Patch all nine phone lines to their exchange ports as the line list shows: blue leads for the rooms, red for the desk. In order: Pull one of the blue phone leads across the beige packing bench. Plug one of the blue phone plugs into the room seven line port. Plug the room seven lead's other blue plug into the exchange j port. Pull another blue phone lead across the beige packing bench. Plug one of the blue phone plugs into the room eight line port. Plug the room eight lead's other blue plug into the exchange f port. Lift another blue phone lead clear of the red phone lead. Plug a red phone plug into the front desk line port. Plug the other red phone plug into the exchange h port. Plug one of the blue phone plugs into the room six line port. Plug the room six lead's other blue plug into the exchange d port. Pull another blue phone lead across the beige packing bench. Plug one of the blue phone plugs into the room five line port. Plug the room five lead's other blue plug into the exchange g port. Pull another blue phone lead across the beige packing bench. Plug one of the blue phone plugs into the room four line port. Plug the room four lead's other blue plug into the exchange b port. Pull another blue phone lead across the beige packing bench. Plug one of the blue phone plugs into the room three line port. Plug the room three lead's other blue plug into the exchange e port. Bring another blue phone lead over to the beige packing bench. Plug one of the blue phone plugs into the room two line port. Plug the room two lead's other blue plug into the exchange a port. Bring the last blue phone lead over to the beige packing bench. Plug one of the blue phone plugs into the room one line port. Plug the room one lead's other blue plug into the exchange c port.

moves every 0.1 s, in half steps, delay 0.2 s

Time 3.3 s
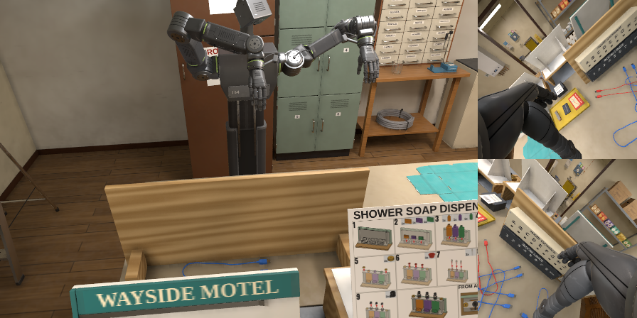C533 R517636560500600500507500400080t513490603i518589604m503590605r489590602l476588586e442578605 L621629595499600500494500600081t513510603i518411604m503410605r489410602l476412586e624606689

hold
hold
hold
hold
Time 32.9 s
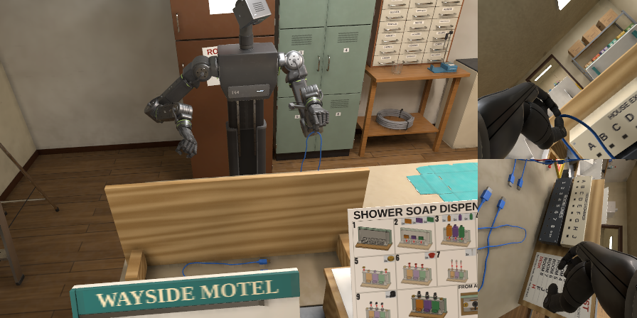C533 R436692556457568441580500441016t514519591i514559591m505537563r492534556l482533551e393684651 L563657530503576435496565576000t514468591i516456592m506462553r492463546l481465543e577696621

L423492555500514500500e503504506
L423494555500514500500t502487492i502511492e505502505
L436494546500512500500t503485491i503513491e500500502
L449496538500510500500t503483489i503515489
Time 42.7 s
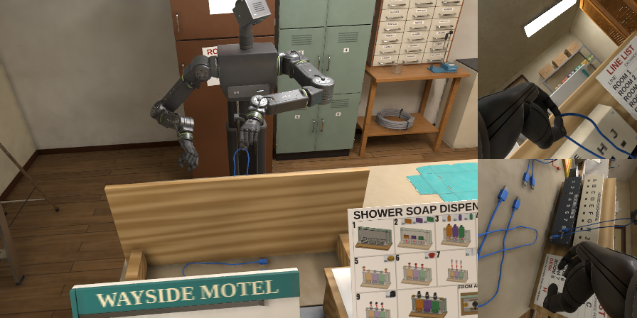C533 R436707556456568441580500440016t514519591i514559591m505537563r492534556l482533551e398689657 L495661510484579441521561576000t514467591i516456592m506462553r492463546l482464542e575640588

L477508487500502500500
L486520498502502498500
L498540514504502499500t503482487i504516487m500500499
L506558529506500499500t503486491i503513491
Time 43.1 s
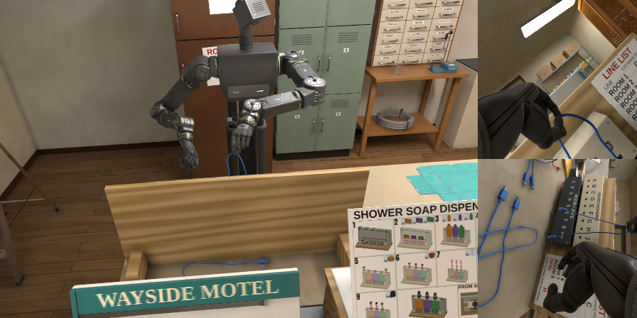C533 R436707556456568441580500440016t514519591i514559591m505537563r492534556l482533551e398689657 L489663507483579442522561576000t514467591i516456592m506462553r492463546l482464542e569640587

L513572538508500499500t502489493i502510493
L515578542508500497500e519538508
L515582542508500497500e517534508
L515582542510500497500
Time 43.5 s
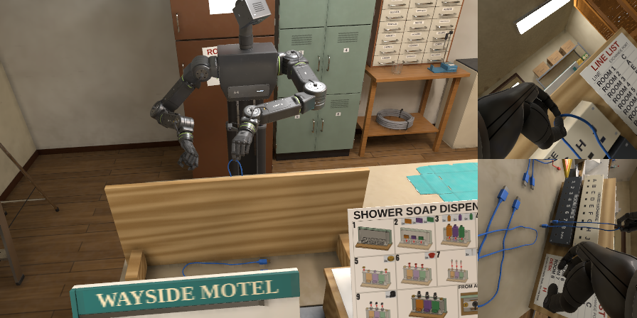C533 R436707556456568441580500441016t514519591i514559591m505537563r492534556l482533551e398689657 L490674512484582445523557579000t514467591i516456592m506462552r492463546l482464542e572646588

L514584546513500496500m500500501
L516584550513500496500
L519584559515500496500
L520586565517500496500e522534515
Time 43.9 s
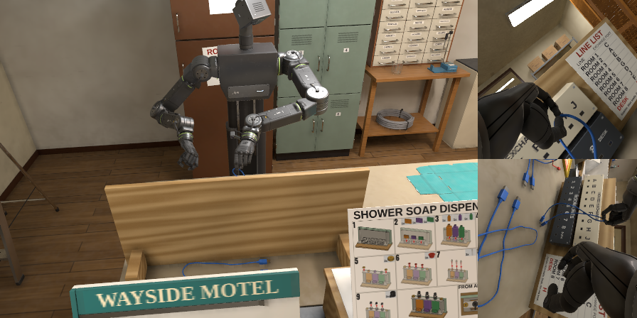C533 R436707556456568441580500441016t514519591i514559591m505537563r492534556l482533551e398689657 L493689520486586450524552582000t514467591i516456592m506462553r492463546l482464542e575653590

L523586571519500494500e522528515
L525586576521500493500t502487492i502511492
L526584580523500493500t502485491i502513491
L526584582523500493500t503483489i503515489
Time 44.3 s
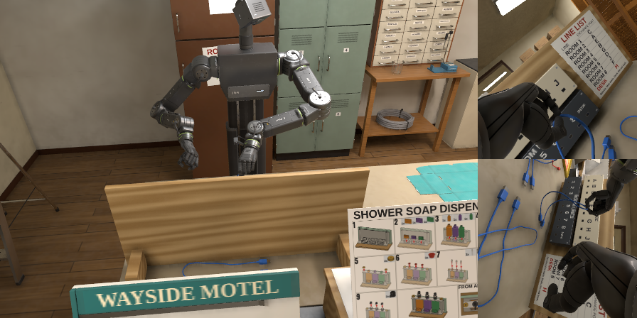C533 R436707556456568441580500441016t514519591i514559591m505537563r492534556l482533551e398689657 L496704532488591460526542587000t514467591i516456592m506462553r492463546l482464542e579659593

L526582582523500493500t503481487i504517487e520530519
L526584582523500493500t504479485i504518485e518528518
L526582582523500493500t504478483i505520483e518528518
L526578584521500493500e518530520
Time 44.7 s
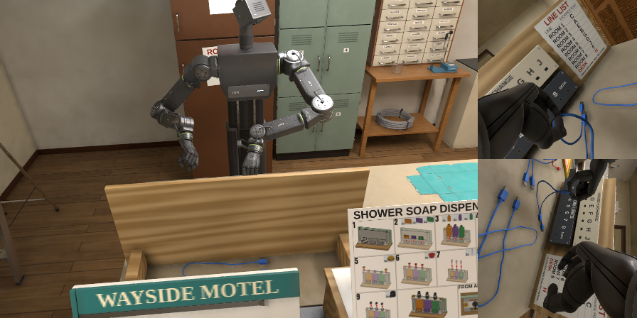C533 R436707556456568441580500441016t514519591i514559591m505537563r492534556l482533551e398689657 L501719546492596472527529592000t514467591i516456592m506462553r492463546l482464542e582664596

L528574584521500495500t503482487i504517487m500500499e517530522
L528570584521500495500t503486491i503512491
L526568584521500495500t502489493i502510493
L526566584519500494500
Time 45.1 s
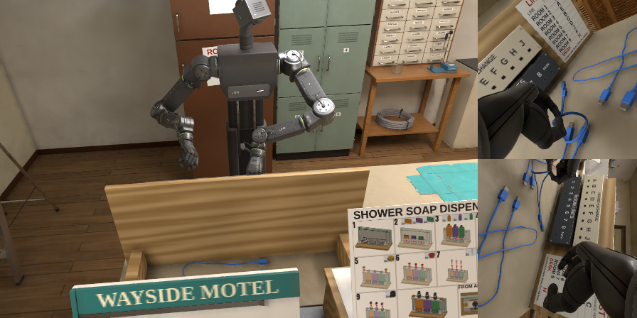C533 R436707556456568441580500441016t514519591i514559591m505537563r492534556l482533551e398689657 L505733561495599484528516595000t514467591i516456592m506462552r492463546l482464542e586670600

L524564582519500494500
L525560576517500494500e512524520
L521546561513500496500m500500501
L515532544508500497500
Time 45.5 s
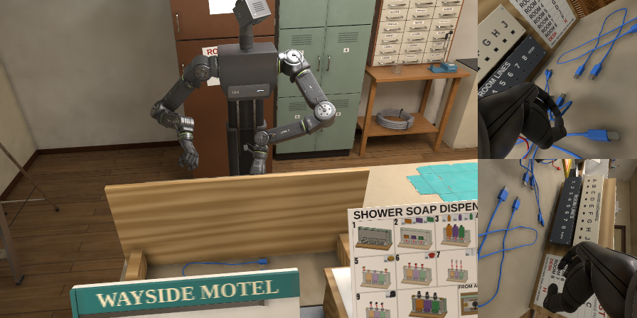C533 R436707556456568441580500441016t514519591i514559591m505537563r492534556l482533551e398689657 L509744575499600496528505596000t514467591i516456592m506462552r492463546l482464542e588675605

L507516523506500499500
hold
hold
hold
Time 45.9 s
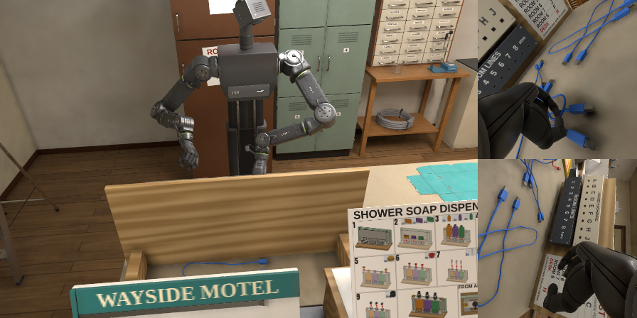C533 R436707556456568441580500440016t514519591i514559591m505537563r492534556l482533551e398689657 L511749580500600500528500596000t514467591i516456592m506462553r492463546l482464542e589677606

hold
hold
hold
R504498502
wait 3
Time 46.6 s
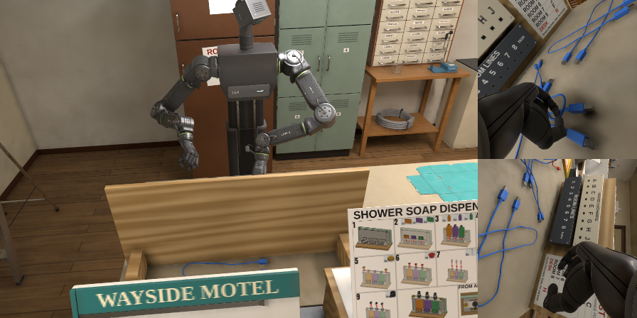C533 R436707556456568441580500441016t514519591i514559591m505537563r492534556l482533551e398690657 L511749580500600500528500596000t514467591i516456592m506462553r492463546l482464542e589677606

Ll500501501
Lt501494496i501504496m500501502r500501502
Lt500505499i499493499m500502506r500501504l501502505
L502500500t500512500i498486500m500501506r500502508l501502506
Lt499514501i497485500m500501507
hold
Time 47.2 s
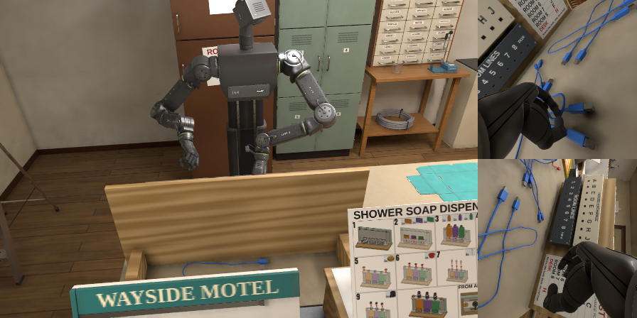C533 R436707556456568441580500441016t514519591i514559591m505537563r492534556l482533551e398690657 L511749580500600500528500596000t515469590i516453591m506464556r492464549l482466545e589677606

Lt500504500i499496500l500500502
Lr500500501
hold
hold
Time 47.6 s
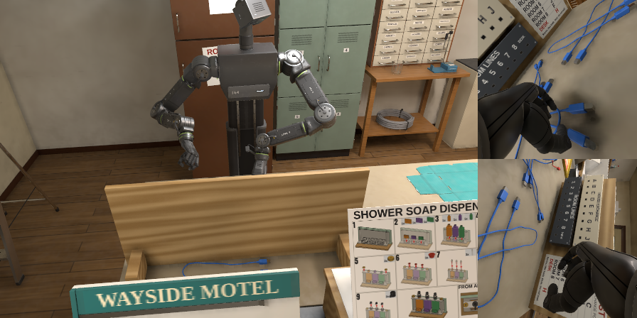C533 R436707556456568441580500441016t514519591i514559591m505537563r492534556l482533551e398690657 L511749580500600500528500596016t514481591i514440591m506464562r492466555l482467549e589677606

L500486502
L500472502498502500500
L499446496496508498500
L496428485491516495500e509456477
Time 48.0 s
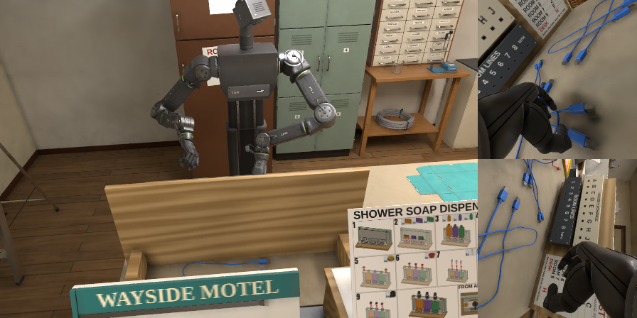C533 R436707556456568441580500441016t514519591i514559591m505537563r492534556l482533551e398690657 L511747580500600500529500596016t514480591i514440591m506464562r492466555l482467550e589676606

L490432468483530492500e502448470
L484452454475544487500
L481474445472552484500
L481486443470556484500
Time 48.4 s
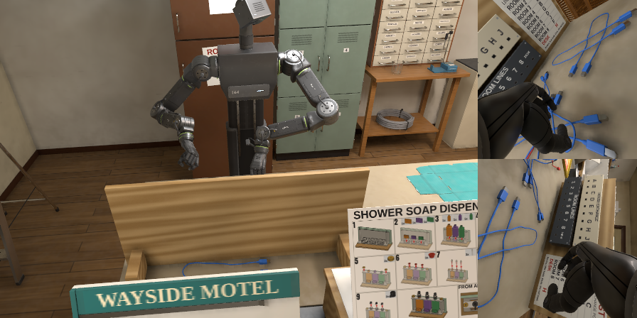C533 R436707556456568441580500441016t514519591i514559591m505537563r492534556l482533551e398689657 L509736575504599491543507590016t514480591i514440591m506464562r492466555l482467550e590669602

L481490441470556484500
L481492443470558484500e487464478
L483494443470558484500e485464478
L483494441470558484500e484466480
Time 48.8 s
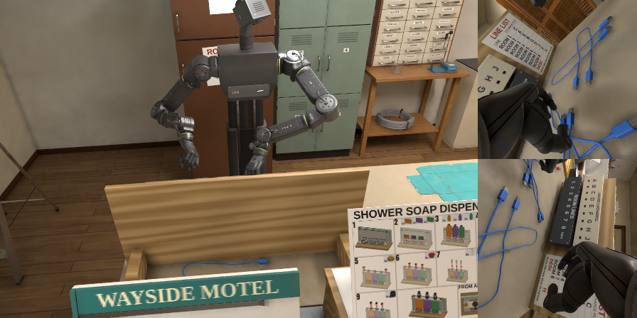C533 R436707556456568441580500440016t514519591i514559591m505537563r492534556l482533551e398689657 L506734564508595471571515568016t514480591i514440591m506464562r492466555l482467550e588663598

L483494441470556484500e482470482
L483494441470556484500e480474483
L485494442468556486500e480478485
L485494442470558486500e477486487
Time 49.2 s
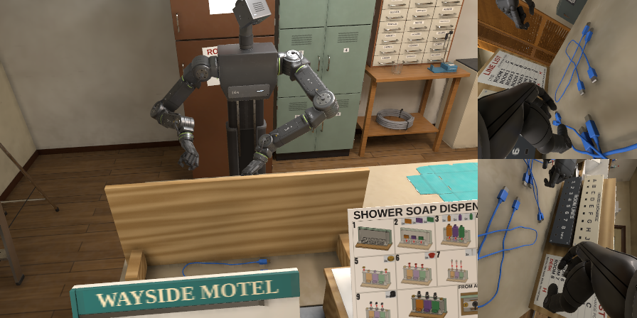C533 R436707556456568441580500440016t514519591i514559591m505537563r492534556l482533551e398689657 L503733553504588452592516537016t514480591i514440591m506464562r492466555l482467550e584657594

L485494442470558484500
L483494441470556484500
L485494442470554484500
L487496446471550486500
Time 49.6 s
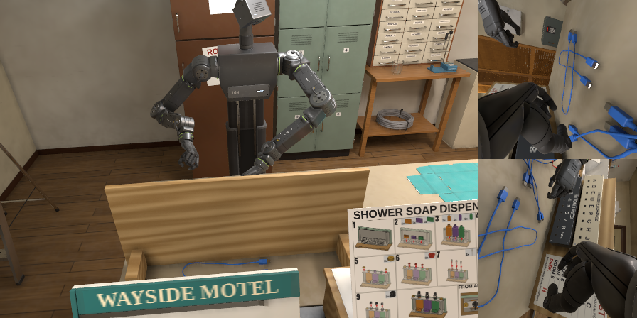C533 R436707556456568441580500440016t514519591i514559591m505537563r492534556l482533551e398689657 L499732542492578437599510501016t514480591i514440591m506464562r492466555l482467550e581655592

L491496459477540489500
L495498473485528492500
L498496486490516497500
hold
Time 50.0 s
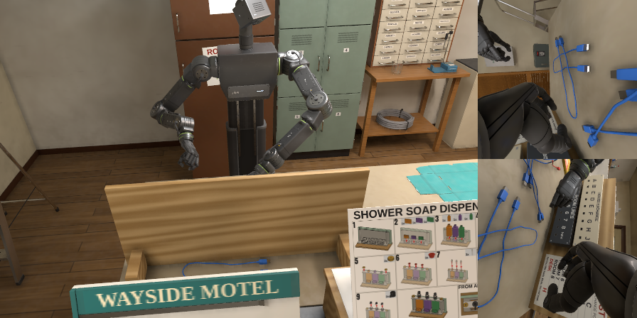C533 R436707556456568441580500440016t514519591i514559591m505537563r492534556l482533551e398689657 L497732533481569431597501474016t514480591i514440591m506464562r492466555l482467550e577659592

L502498500
L502498502500500500500
hold
hold
hold
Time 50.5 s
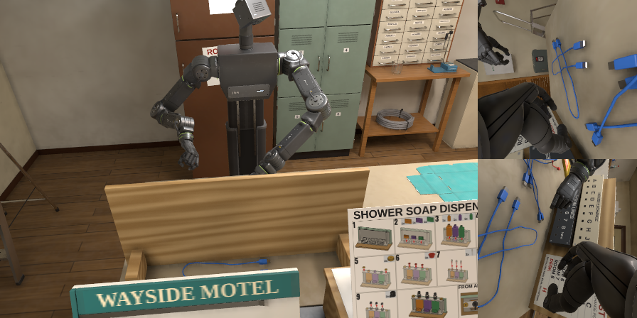C533 R436707556456568441580500441016t514519591i514559591m505537563r492534556l482533551e398689657 L496732532479568430596500471016t514480591i514440591m506464562r492466555l482467550e577660593

L499496504500498502500
L491492509501496508500
L482486516502492516500
L475478519503484527500
L475468521504478535500
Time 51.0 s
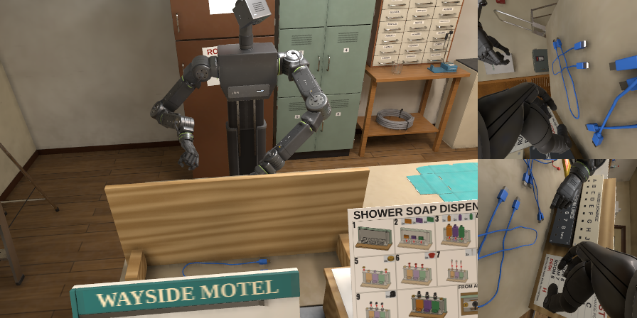C533 R436707556456568441580500441016t514519591i514559591m505537563r492534556l482533551e398689657 L495731533478568430596503472016t514480591i514440591m506464562r492466555l482467550e578661593

L486456518503468539500e535568545
L505444511505460541500e541576558
L534438500505452541500e550582571
L569436493507446537500e554584585
